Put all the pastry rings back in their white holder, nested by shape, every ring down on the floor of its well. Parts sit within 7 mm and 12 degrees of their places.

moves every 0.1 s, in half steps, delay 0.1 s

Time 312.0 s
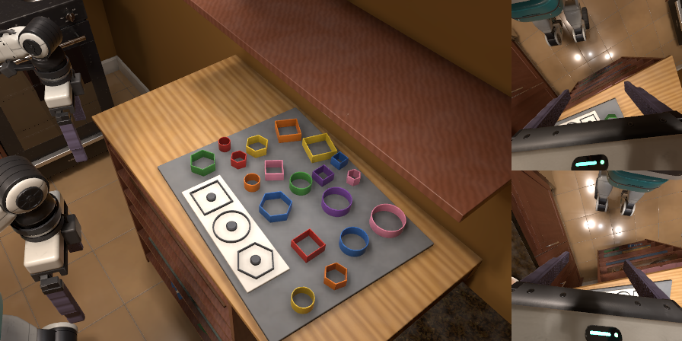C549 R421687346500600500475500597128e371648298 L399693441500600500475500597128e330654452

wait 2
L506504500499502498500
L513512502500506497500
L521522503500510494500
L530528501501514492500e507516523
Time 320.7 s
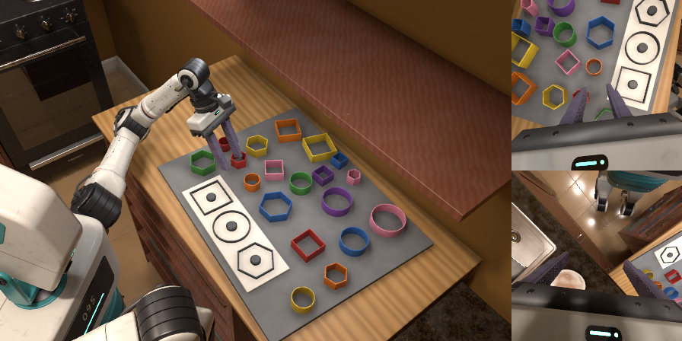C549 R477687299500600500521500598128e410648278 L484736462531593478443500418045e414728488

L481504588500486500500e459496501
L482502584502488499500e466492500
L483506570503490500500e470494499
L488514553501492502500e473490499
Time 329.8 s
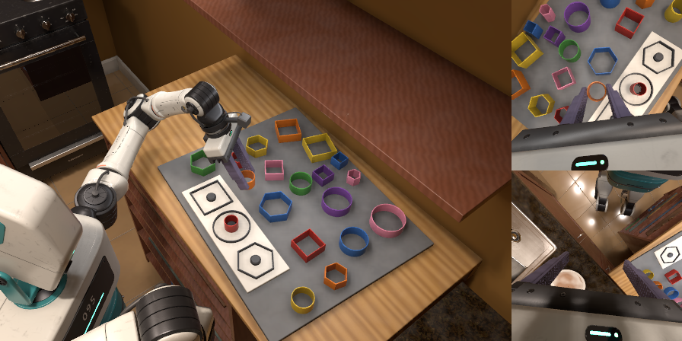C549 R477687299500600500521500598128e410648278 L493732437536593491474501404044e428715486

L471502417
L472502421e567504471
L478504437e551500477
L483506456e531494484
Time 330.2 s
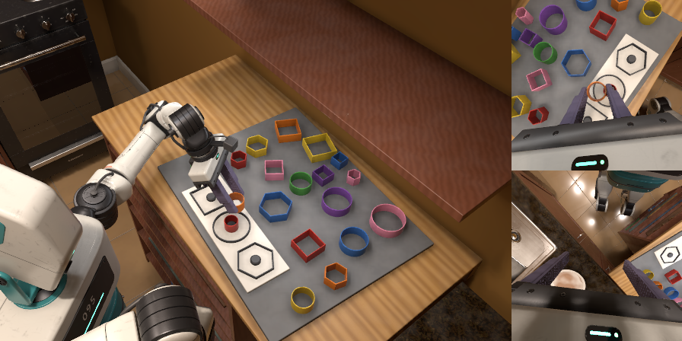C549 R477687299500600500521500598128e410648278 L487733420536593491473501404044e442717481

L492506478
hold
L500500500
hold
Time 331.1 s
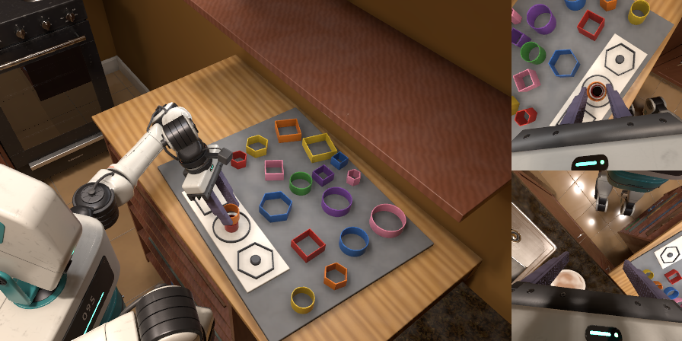C549 R477687299500600500521500598128e410648278 L485735416536593490473500404044e442716480

L501528502
L500534500
L500534500500500500510
L500522500500500500508
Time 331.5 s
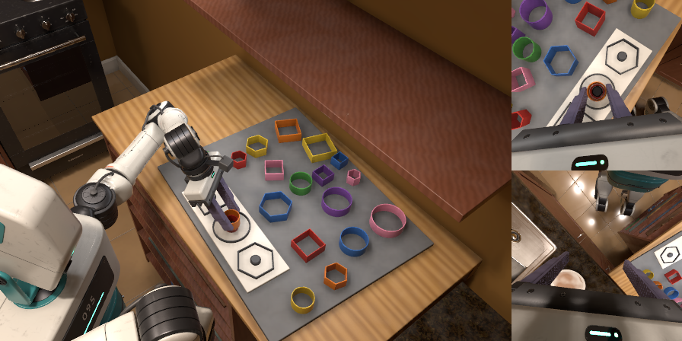C549 R477687299500600500521500598128e410648278 L485742416536593490473500404044e437717483

L500510500
hold
hold
hold
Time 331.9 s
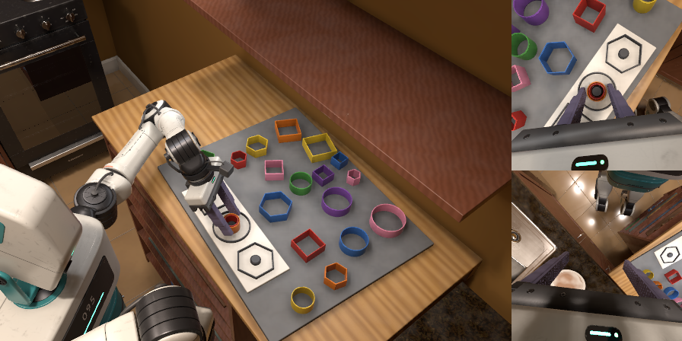C549 R477687299500600500521500598128e410648278 L485744416536593490473500404052e436717483

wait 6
L498474501
L502450499500500500511
L514462483
L528486465e559498468
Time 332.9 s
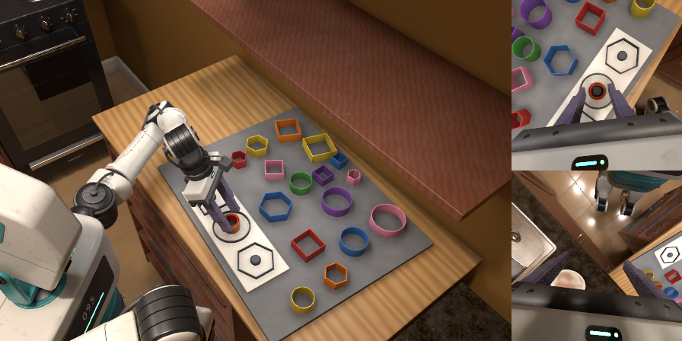C549 R477687299500600500521500598128e410648278 L486737415536593490473500404052e444717480

L545498445e564486461
L556500430e569474451
L563500422e565466447
L564500421e558464445
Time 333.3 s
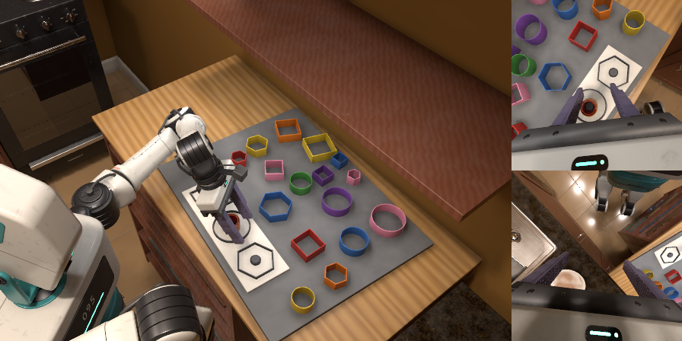C549 R477687299500600500521500598128e410648278 L496736402535593490473500404063e459712469

L564500421e553466442
L566500420e551474437
L566500420e552484429
L564500421e546488428
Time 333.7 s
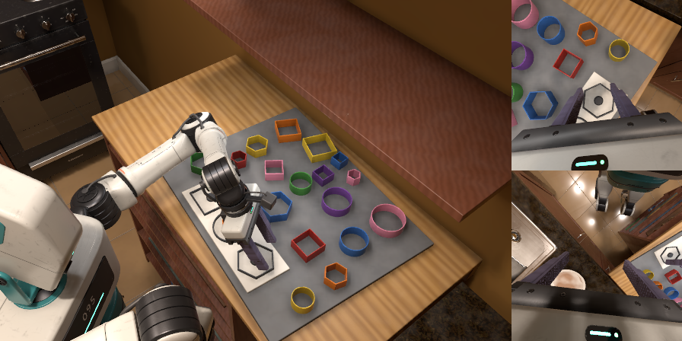C549 R477687299500600500521500598128e410648278 L508736387535593491474501404063e468707458

L562500425
L558500429
L545508442
L534514460
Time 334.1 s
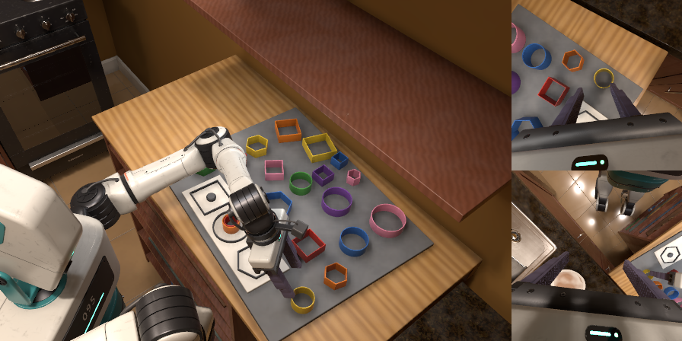C549 R477687299500600500521500598128e410648278 L522736370535593491474501404063e477704442

L519510479
hold
L500502500
hold
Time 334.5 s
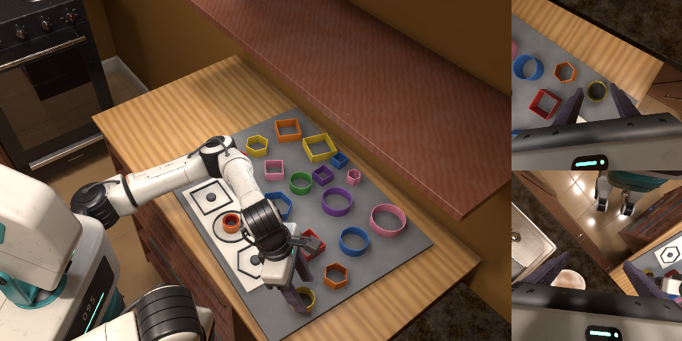C549 R477687299500600500521500598128e410648278 L526738365536593491473500404063e479704437

L500506500
L501526502
L500546503500502500486
L500538503
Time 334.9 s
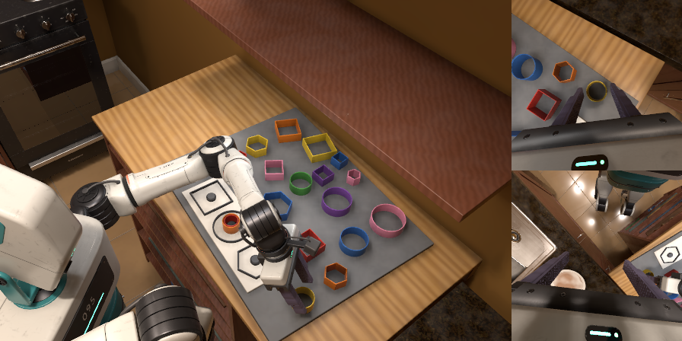C549 R477687298500600500521500598128e410648278 L526742365536593490473500404063e479707438

L500516500500500500500
hold
L500500500
hold
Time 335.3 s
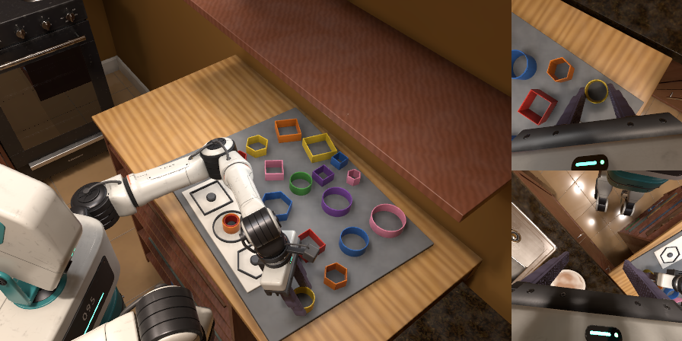C549 R477687299500600500521500598128e410648278 L526746365536593490473500404052e479708439

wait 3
L500476500
L498452501
L489440512
L478442527
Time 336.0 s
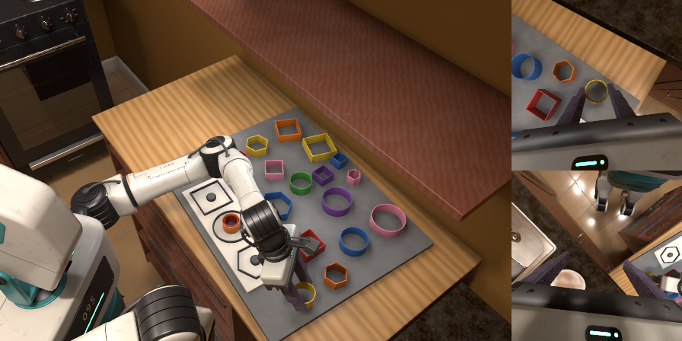C549 R477687298500600500521500598128e410648278 L525737366536593490473500404052e479704438

L461462547
L447488567e462486572
L437500578e451490584
L434502580e449506581
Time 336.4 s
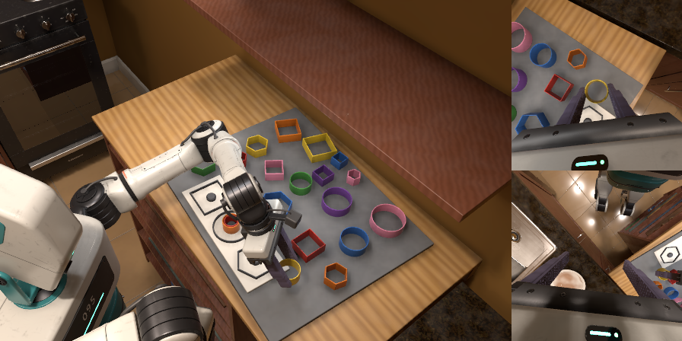C549 R477687299500600500521500598128e410648278 L517732378537593490473500404052e474702447

L434502580e446514575
L433502581
L431500583
L433500581
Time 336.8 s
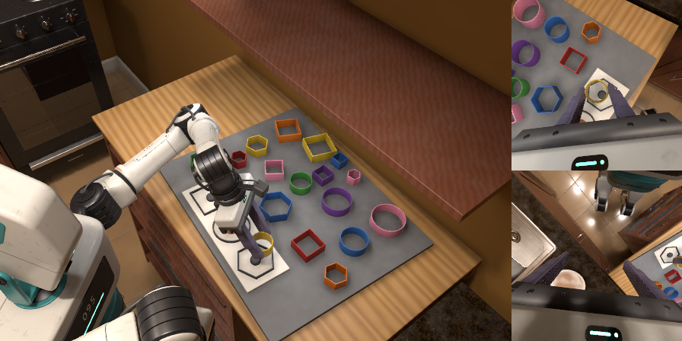C549 R477687299500600500521500598128e410648278 L502733395536593490473500404052e462704465

L435500577
L441502572
L453504559
L466508540
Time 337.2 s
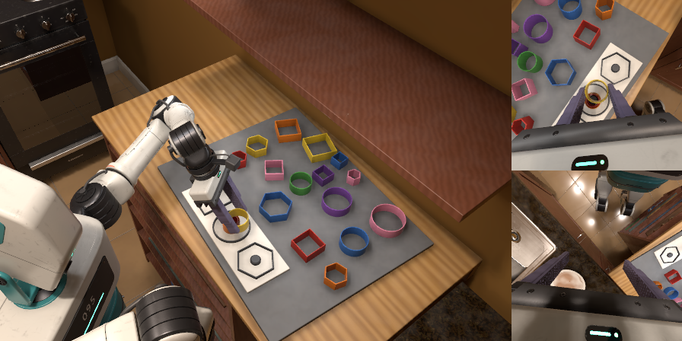C549 R477687299500600500521500598128e410648278 L487733413536593490473500404052e442710480

L483506520
hold
L500500500
hold
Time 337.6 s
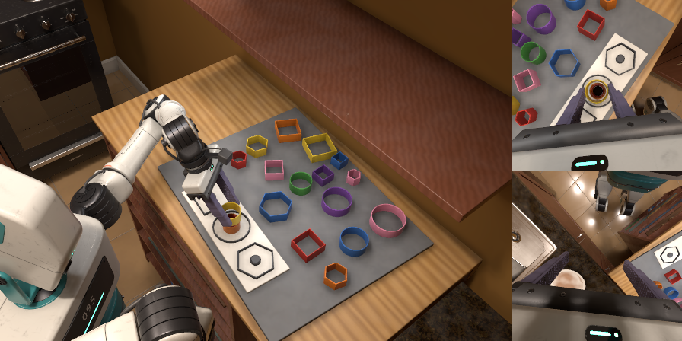C549 R477687299500600500521500598128e410648278 L485734416536593490473500404052e439711482

hold
L500508500
L500518500
L500524500
L500528500
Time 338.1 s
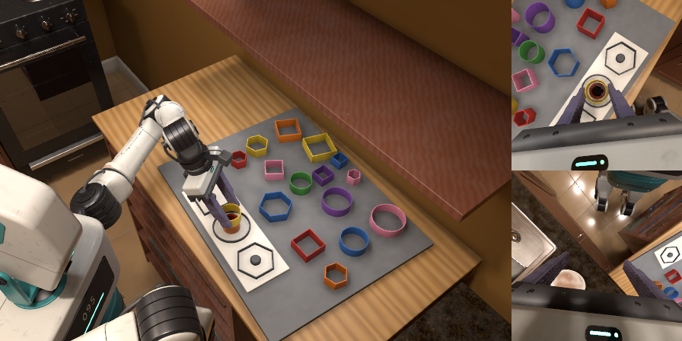C549 R477687299500600500521500598128e410648278 L485736416536593490473500404052e437712483

L500532500
L500534500500500500510
L501522502500500500509
L500510500
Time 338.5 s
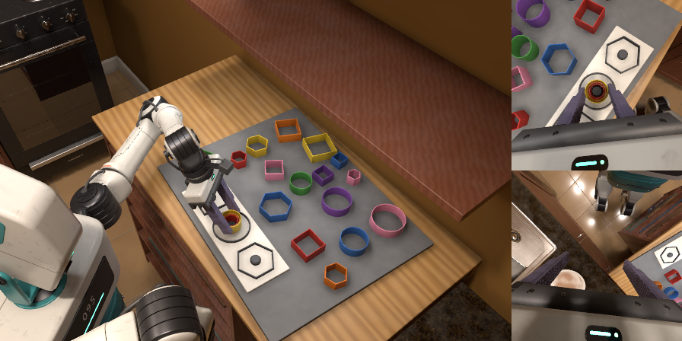C549 R477687299500600500521500598128e410648278 L485743416536593490473500404052e434714484

hold
hold
hold
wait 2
L500472500
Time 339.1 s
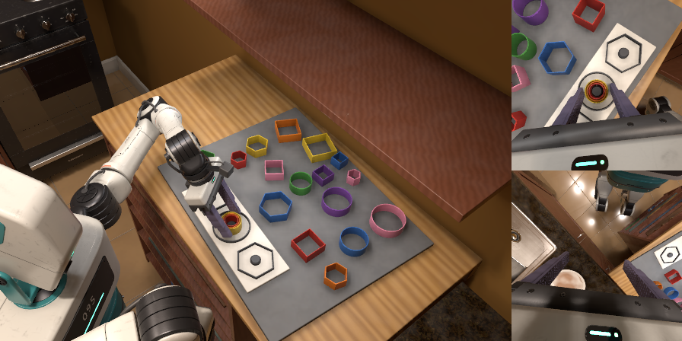C549 R477687299500600500521500598128e410648278 L485744416536593490473500404061e434714484

L503450503500500500510
L519462513
L538486528
L559498544
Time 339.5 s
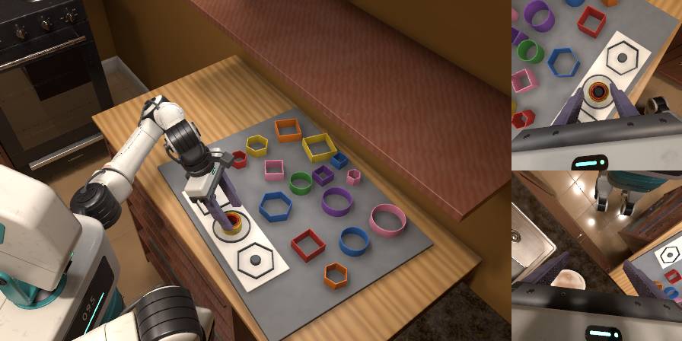C549 R477687298500600500521500598128e410648278 L488736418535593490473500404061e437713483

L575500554
L583500560
L586500563
L587500565
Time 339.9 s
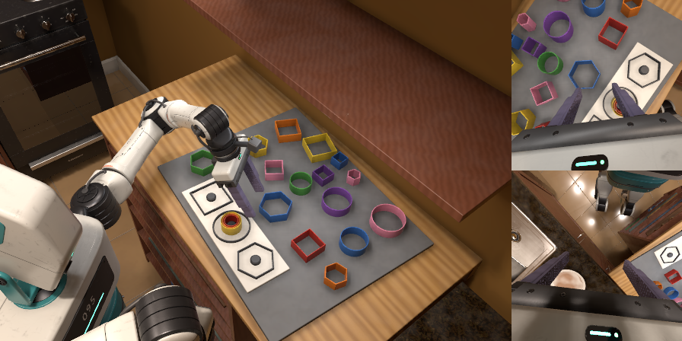C549 R477687299500600500521500598128e410648278 L502736428535593490473500404071e437714483

L587500565e516494491
L583500563
L578500557
L562510544
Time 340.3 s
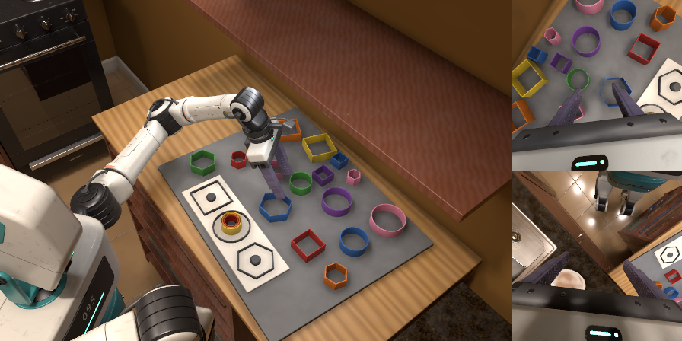C549 R477687299500600500521500598128e410648278 L521736442535593490473499404071e442713481

L546514532
L524508516
L507502505
hold
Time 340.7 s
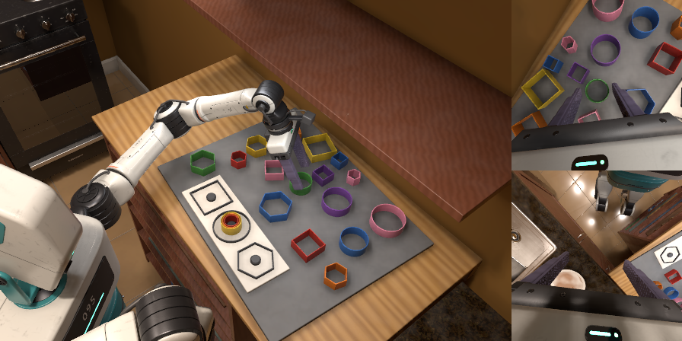C549 R477687299500600500521500598128e410648278 L531739450535593490473500404071e446713478

hold
L500526500
L500548500500498500487
L500538500
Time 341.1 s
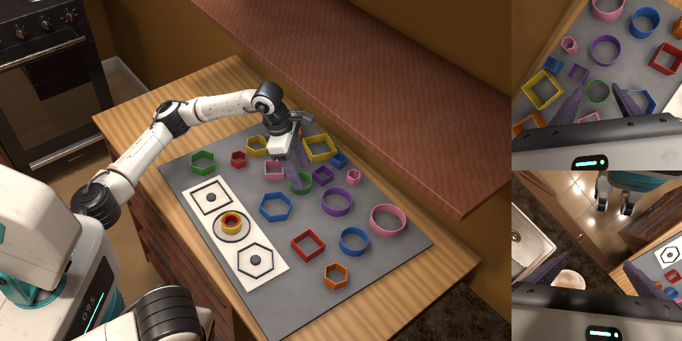C549 R477687298500600500521500598128e410648278 L531741449536593490473500404071e445713479

L500516500
hold
hold
hold
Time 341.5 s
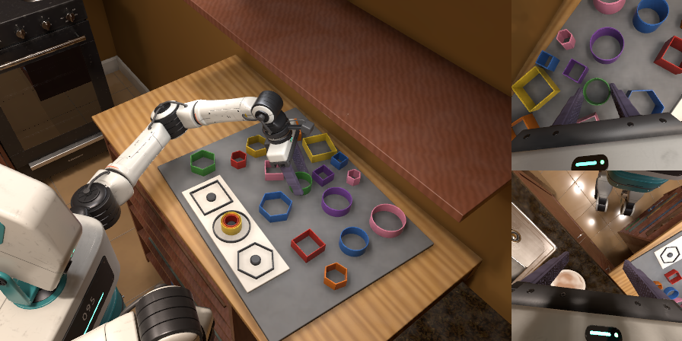C549 R477687299500600500521500598128e410648278 L531746450536593490474500404061e443714480

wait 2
L500478500
L497452497
L487438488
L470440478
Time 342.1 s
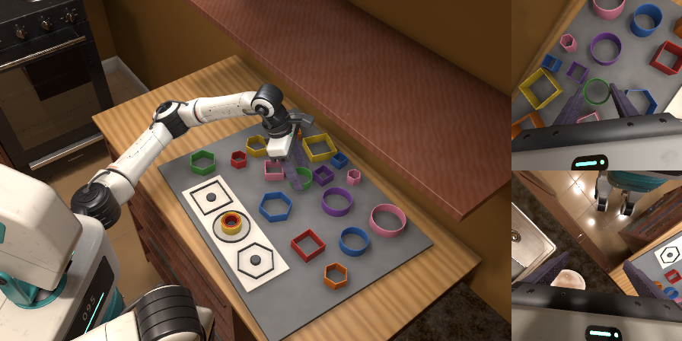C549 R477687299500600500521500598128e410648278 L530737449535593490474500403061e445713478

L449462462
L429486445
L417500440
L413502435
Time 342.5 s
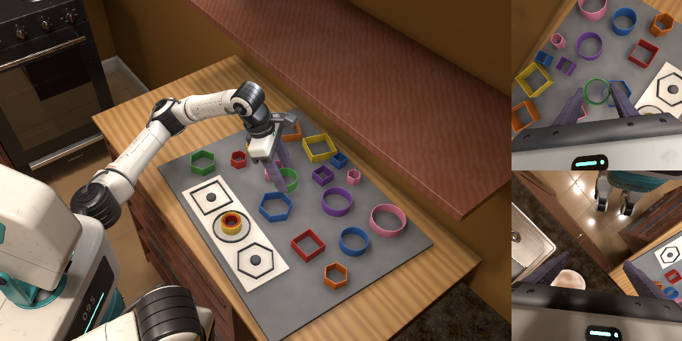C549 R477687299500600500521500598128e410648278 L518732440536593491474501403061e443712480

L409502434
L409500434498502501500
L413500435
L419502440
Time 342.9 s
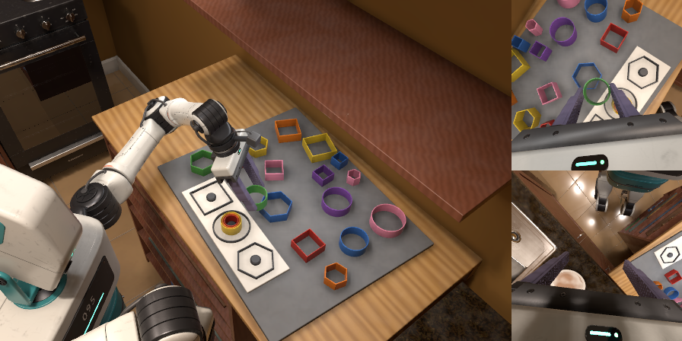C549 R477687299500600500521500598128e410648278 L498732425537593491474501404061e438713482

L437506451
L454508465
L476506481
L492502494
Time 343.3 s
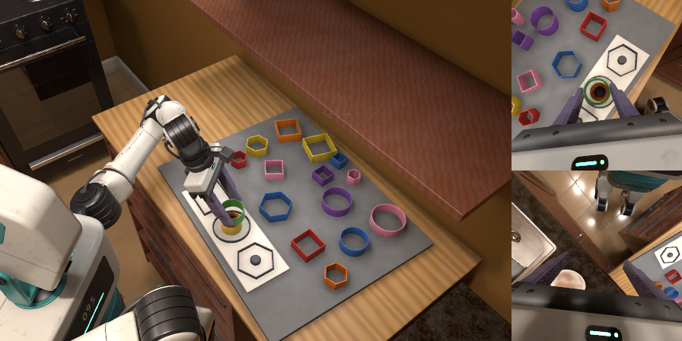C549 R477687299500600500521500598128e410648278 L485733416536593491473501404061e439712482

hold
hold
L502508499
L502518499
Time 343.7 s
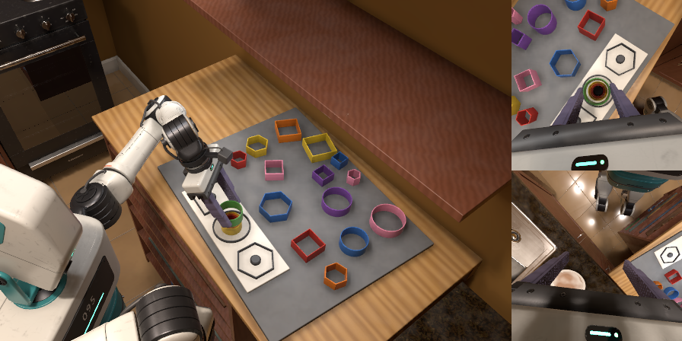C549 R477687299500600500521500598128e410648278 L485733416536593490473500404061e439712482

L500524500
L500528500
L500534500
L500534500498500501508
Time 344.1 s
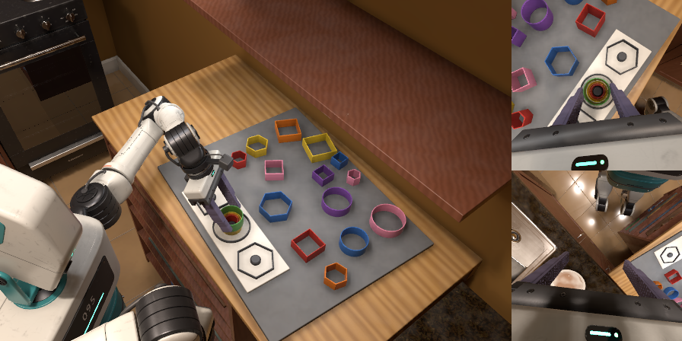C549 R477687299500600500521500598128e410648278 L485740416536593490473500404061e436714483

L500522500
L500510500500500500500
hold
hold
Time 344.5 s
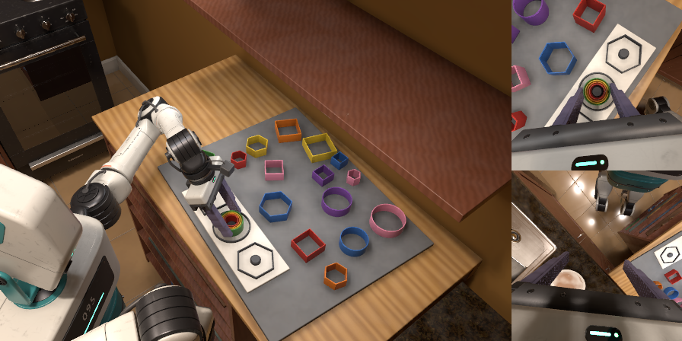C549 R477687299500600500521500598128e410648278 L485744416535593490473500404069e434714484

hold
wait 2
L500472500
L504450499500500500510e526484488
L522464495e529480485
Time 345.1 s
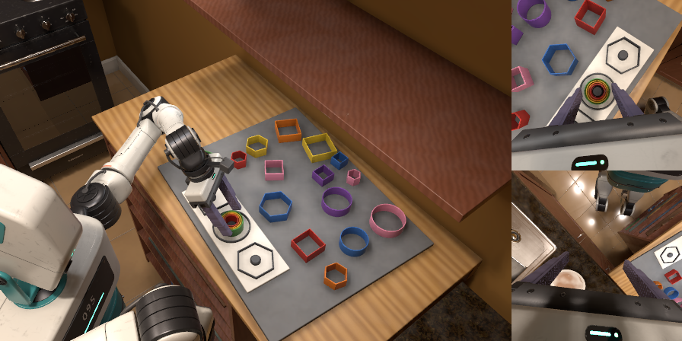C549 R477687299500600500521500598128e410648278 L485739416535593490473500404069e435714483

L543488492
L567498489
L586500487
L596500483
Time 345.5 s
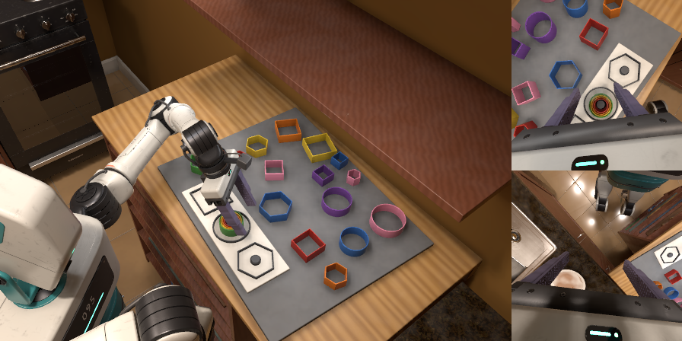C549 R477687299500600500521500598128e410648278 L497736414535593490473500404079e443711480

L599502483
L602500484
L602500484e548490461
L601500482e546488458
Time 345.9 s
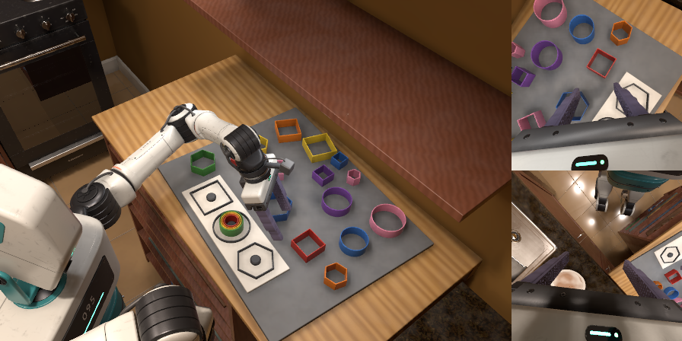C549 R477687299500600500521500598128e410648278 L519736410534593490473499404079e455710471

L599498483
L602498484
L600500485
L596500483
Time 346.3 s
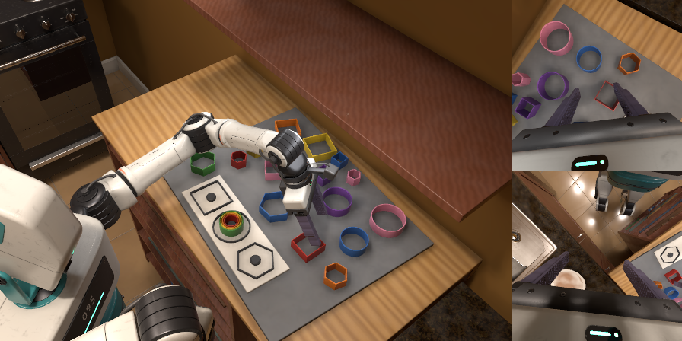C549 R477687299500600500521500598128e410648278 L541736406534594490473499404079e467707460

L589500484
L572506488
L552512493
L529510496
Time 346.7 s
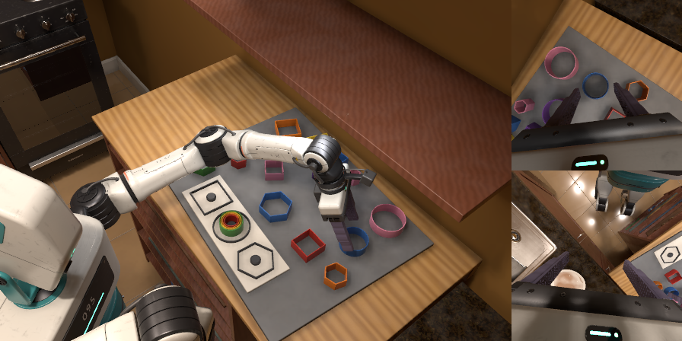C549 R477687299500600500521500598128e410648278 L559738403534593490473499404079e476705444

hold
L501500502500500497500
hold
hold
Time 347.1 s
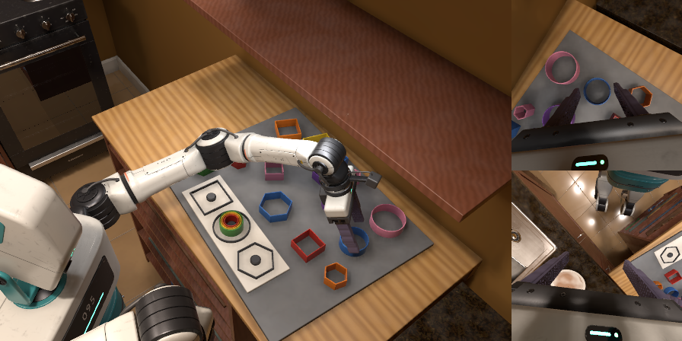C549 R477687299500600500521500598128e410648278 L560738403535593490473500404079e476705444

L500526500
L500548500500500500487
L501538502
L500514500
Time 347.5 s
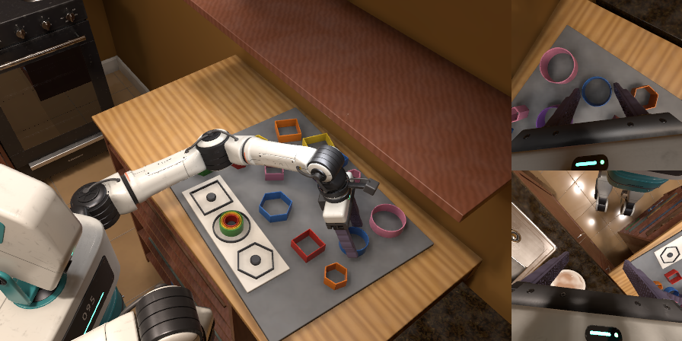C549 R477687299500600500521500598128e410648278 L561745403536593490473500404078e476709446

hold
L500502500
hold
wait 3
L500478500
